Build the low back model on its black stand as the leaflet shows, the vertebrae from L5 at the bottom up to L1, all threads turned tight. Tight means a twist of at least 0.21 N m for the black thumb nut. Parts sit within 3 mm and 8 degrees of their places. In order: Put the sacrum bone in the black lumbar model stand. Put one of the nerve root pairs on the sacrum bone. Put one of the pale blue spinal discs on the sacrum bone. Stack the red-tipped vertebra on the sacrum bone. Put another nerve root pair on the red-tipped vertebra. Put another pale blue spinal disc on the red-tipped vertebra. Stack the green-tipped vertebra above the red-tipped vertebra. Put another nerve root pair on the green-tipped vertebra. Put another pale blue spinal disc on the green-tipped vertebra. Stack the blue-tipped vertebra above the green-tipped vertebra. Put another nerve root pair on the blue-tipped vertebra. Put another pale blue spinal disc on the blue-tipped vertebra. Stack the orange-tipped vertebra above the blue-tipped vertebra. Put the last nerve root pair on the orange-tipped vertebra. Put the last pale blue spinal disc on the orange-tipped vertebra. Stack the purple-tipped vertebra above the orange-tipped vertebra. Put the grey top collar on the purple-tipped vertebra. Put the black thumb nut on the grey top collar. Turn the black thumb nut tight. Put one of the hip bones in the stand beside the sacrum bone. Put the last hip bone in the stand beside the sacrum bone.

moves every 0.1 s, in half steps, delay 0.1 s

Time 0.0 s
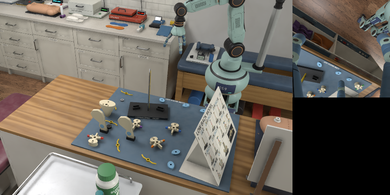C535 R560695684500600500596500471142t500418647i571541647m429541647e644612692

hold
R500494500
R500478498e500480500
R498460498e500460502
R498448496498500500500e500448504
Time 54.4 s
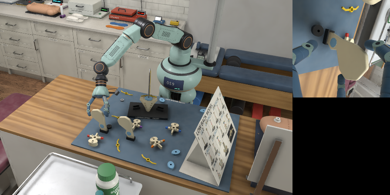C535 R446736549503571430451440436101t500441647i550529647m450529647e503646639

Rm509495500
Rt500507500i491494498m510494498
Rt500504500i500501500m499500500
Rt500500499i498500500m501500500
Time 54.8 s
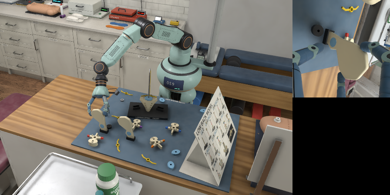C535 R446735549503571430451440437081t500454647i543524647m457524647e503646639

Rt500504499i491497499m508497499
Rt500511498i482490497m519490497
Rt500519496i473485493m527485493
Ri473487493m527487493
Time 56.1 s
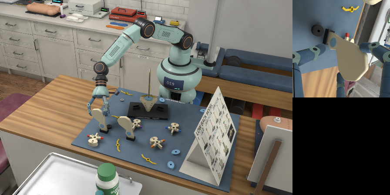C535 R446736549503571430451440436077t500457645i542523645m457523645e503646639

R500498500m516498499
R498490500i485498498m517498498
R498480500m517497498
R498474502i483497498m518497497
R498474502i482497498m519497497
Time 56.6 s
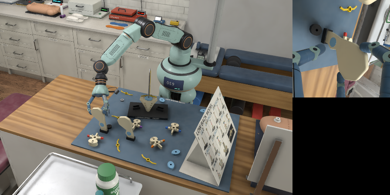C535 R446733549503571430451440437077t500457645i542523645m458523645e503645639

R500470502i481496497m520497497
R498464502500504496500i480496497m521496497
R490462503496522481500m522496496
R481468506492544465500i478496496m523496496
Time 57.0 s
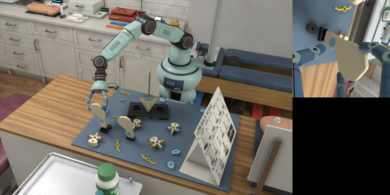C535 R445726549503571430448441438076t500457645i542523645m458523645e505641640

R472484513489562449500m524496495
R466498516487574438500i477496496
R461510522485578436500i476496495m525495495
R459512526483576436500i475495495m526495494
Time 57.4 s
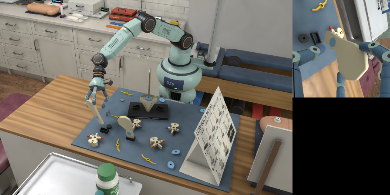C535 R439723552494565425408467479076t500457645i542522645m458523645e504639643

R461514530481576436500i474495495m527495494
R460516534481576436500i473495494m528495494
R460518538481574436500i472495494m529494493
R461520542479574435500i472495493m530494493
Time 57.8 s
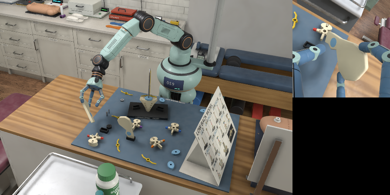C535 R430726559480561423408515535076t500457645i542522645m458523645e502639646

R463524544477574437500i471495493
R465524548477574437500i470495493m531493492
R466526553475574437500i469494492m532493492
R470526555474574439500m533493491
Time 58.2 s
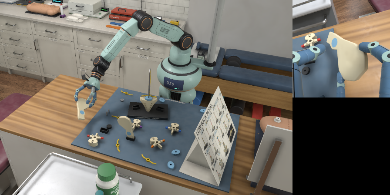C535 R422732569467560427457559568076t500457645i542522645m458523645e500639648

R471530559474574441500i468494491m534493491
R476528556475568449500i467494491m534493490
R486518535485544468500i466494491m535492490
Ri465494490m536492489
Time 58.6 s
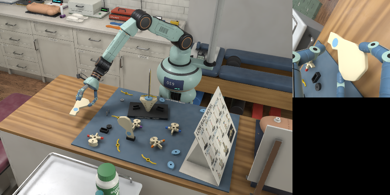C535 R416738582456563436521577561076t500457645i542522645m458523645e499638651

R500500500
Ri464493489m537492489
R500500500500500500500i463493489m538492488
R500500502498502498500i462493488
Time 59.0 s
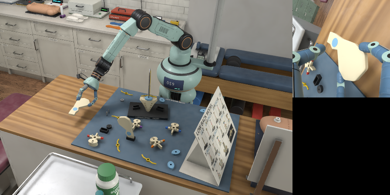C535 R416738582456563437524576560076t500457645i542522645m459522645e499638651

R497506514493514489500m539491487
R493512523490526481500i461493487m540491487
R494508517492520485500i460492487m540491486
R499502508i460492486m541491486
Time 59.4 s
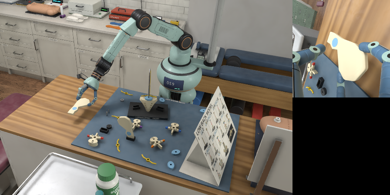C535 R415740585454564439538576552076t500457645i542522645m459522645e499638652

Ri459492486m542491485
Ri458492485
Rm543491485
R500504500i457492485
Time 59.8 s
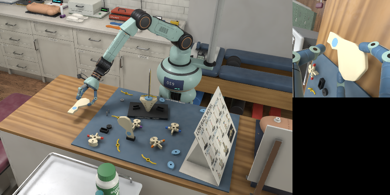C535 R415740586454564439539577551075t500457645i542522645m459522645e499638652

R500522500
R500542502500502500500i456492485
R500554504
R500556504500502502500i456492484
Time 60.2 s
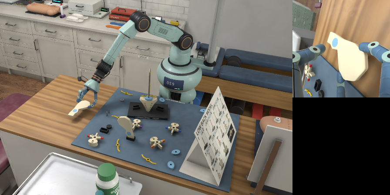C535 R415746586454564439540576551075t500457645i542522645m459522645e497641651

R500546502
R500532500m544492484
R500518500i455493484
Rt500494502i459496489m541495489
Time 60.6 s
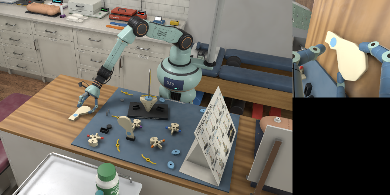C535 R415755586453564440539577551075t500457645i542522645m459522645e494648649

Rt500487502i464500493m535499493
Ri465501493m534500494
Rt500493500i466500494m534499494
Ri467500494m533498494
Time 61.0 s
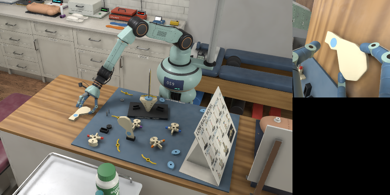C535 R415755586453564439539577551086t500446647i541525646m458526647e494648649

Ri468500494m532499494
Ri470500494m530499494
Ri471500494m529499494
Ri472501495m528500495
Ri473501495m527500495
Ri474501495m526500495
Ri476502496m525501496
Ri477502496m524501496
Ri478502496m522501496
Ri479503497
Ri480503497m520502497
Ri482503497m519502497
Ri483503497m518502497
Ri484503498m517502498
Ri485503498m515502498
Ri486503498m514502498
Ri487503498m513503498
Ri488503499m512503499
Ri489503499m511503499
Ri490503499m510503499
Ri491503500m509503500
Ri492503500m507503500
Ri493503500m506503500
Ri494503500m505503500
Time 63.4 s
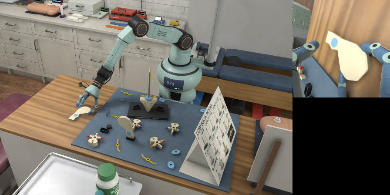C535 R415755586453564439539577550090t500444647i543528647m457527647e494648649

Ri495503500m504503500
Ri496504500m503504500
Ri497504500m502504500
Ri498504500m501504500
Ri499503500m500504500
Ri500503500m499504500
Ri501503500m498504500
Ri502503500m497504500
Rm497504500
Ri503504500m496504500
Ri504504500m495504500
Rm495505500
Ri505504500m494505500
Ri505504500m494505500
R502502504i506504500m493505500
R512488515
R521472528i505503500
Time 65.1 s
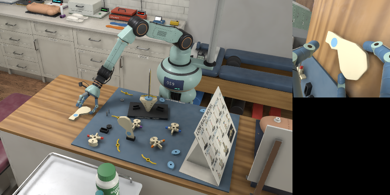C535 R415754587453564439539577551096t500444647i548529647m451528647e494648649

R521456528i501499500m499500500
R518452522i498497500m502497500
R511470511m503496500
hold
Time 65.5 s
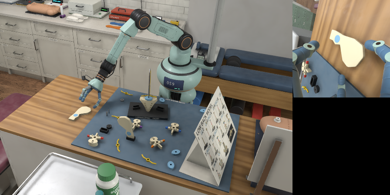C535 R419745592452564439539577550099t500444647i550529647m450530647e498639653

R500500500
hold
hold
Rt500496501i503501501m497502501
Rt500487502i510506502m490506502
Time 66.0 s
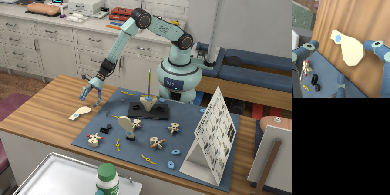C535 R420745592453564440539577551097t500444647i549528647m451528647e498637653

Rt500483501i517510501m483510501
Rt500480499i518510499m482510499
Ri512507498m488507498
Rt500492498
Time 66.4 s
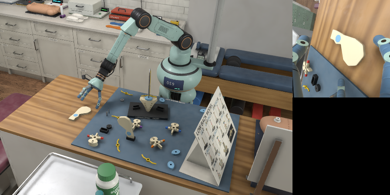C535 R419745592453564440539577551140t500422648i568539648m432539648e498637653

hold
hold
R499496490500496502500t500506500i495497500m505497500
R498492478500492502500t500513500i490494500m510494500
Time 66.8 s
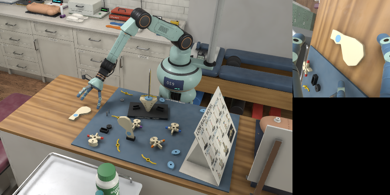C535 R419745592453564439539577551142t500418646i571541647m430541647e498637653

R500488462498488504500t500512500i490494500m510494500
R503482450497482506500t500509500i491495500m509495500
R506480440497478508500t500506500i491495500m510495500
R509478435497474508500t500505500i491495500m510495500
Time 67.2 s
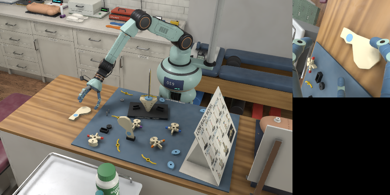C535 R420742583458562434530579554118t500433647i558534647m442533647e499639652

R511476433497472508500t500505500i491495500m509495500
R515476431499472508500t500506500i491495500m509494500
R519478432499470508500t500508500i490494500m510494500
R523480434501470508500t500508500i490494500m510494500
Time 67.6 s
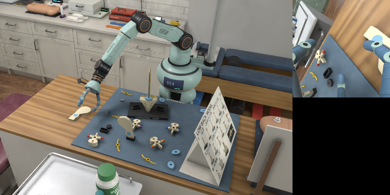C535 R423737568468559425514581557096t500440647i547527647m454527647e499642648

R527480433503468508500t500508500i490494500m510494500
R529482435507468511500t500508500i490494500m511494500
R533486437509466511500t500508500i494497500m505497500
R537488438513464511500t500511500i495497500m505497500
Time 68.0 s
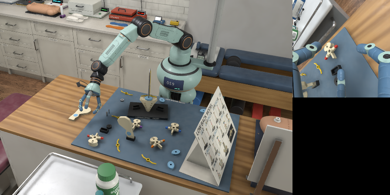C535 R429733553483560422494578562071t500450647i535520647m466520647e499646643

R540492444519464514500t500512500i496498500
R542494448522464516500t500502500i496498499m504498499
R539502458524468519500t500507498i487493496m512493496
R534504463528470523500t500504499i496498499m504498499
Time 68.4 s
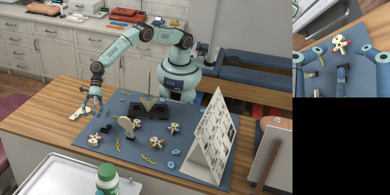C535 R438731541496570429469567567057t500460647i530518647m470517646e502651637

R531504471529472527500t500510498i491495497m508495497
R529502475531476529500t500501501i506503502m494504502
R527498477531476533500
R527496477530476537500m493504502
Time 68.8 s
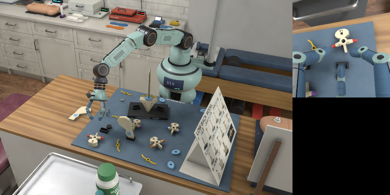C535 R444732535493583445443542570046t500467646i525515645m474515645e506655630

R529490475528476539500
R533484471528474543500
R535478470525474545500
R536472466523472545500
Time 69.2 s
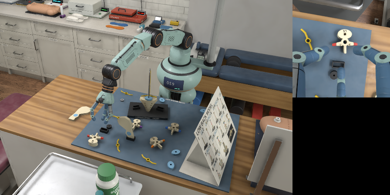C535 R450730530476588460422507562054t500465647i530517647m470517647e515654623

R534470465518474540500
R530468467514476536500
R523474474511482527500
R516482482506488519500
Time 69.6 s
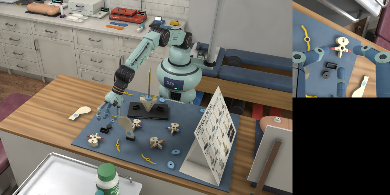C535 R457723523459584464414477545054t500465647i530517647m470517647e524650619

R509490491503494510500
R502496496
hold
R500502500
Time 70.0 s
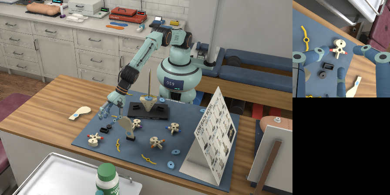C535 R458721521455582464414470541054t500465647i530517647m470518647e527649618

hold
B500495500
B499486500
R496500502 B499479500
